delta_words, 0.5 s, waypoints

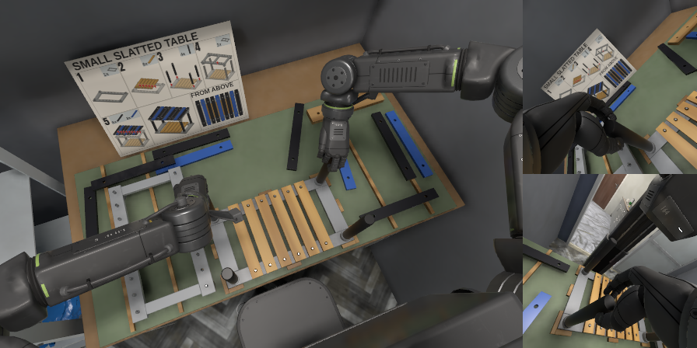R 181 644 312, 0 100 0, 0 0 -100, 30, tips 13 18 105, 20 59 105, 5 60 105, -8 34 55, -18 32 50. L -118 645 205, 1 100 0, 25 0 -97, 27, tips 12 -20 105, 20 -59 106, 6 -59 105, -8 -34 55, -19 -34 49. Base. Camera 847, 2 92 38, 100 -2 0

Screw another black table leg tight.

R right 2 away 1 tipaway 0 close 3t500504500i500500500m500500500r500499500l500500499 L right 1 tipaway 0 close 1t500500500i500500500m500500500r500500500l501500499 B500500500
